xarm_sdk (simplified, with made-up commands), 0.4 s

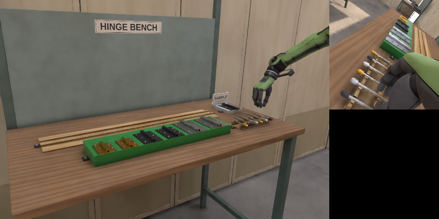R 481 -451 85, -1 5 -100, 63 77 3, 18, tips 15 30 124, 24 64 125, 6 63 125, -10 40 66. Base. Camera 525 881 431, 31 -90 -29, -94 -33 2
arm.set_servo_cartesian([480.7, -450.6, 85.1, 178.1, -2.4, 140.8])
arm.set_gripper_position(160)
arm.move_thumb(14.7, 30.4, 123.9)
arm.move_index(23.8, 63.6, 125.0)
arm.move_middle(6.1, 63.3, 125.5)
arm.move_ring(-9.8, 40.3, 66.0)
base.move(0.0, 0.0, 0.0)

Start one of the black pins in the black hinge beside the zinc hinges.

arm.set_servo_cartesian([484.1, -448.6, 83.9, 178.4, -2.6, 140.8])
arm.move_thumb(14.7, 30.2, 124.0)
arm.move_index(23.9, 63.7, 125.0)
arm.move_middle(6.2, 63.8, 124.9)
arm.move_ring(-9.8, 39.7, 65.8)
base.move(0.2, 0.0, 0.1)
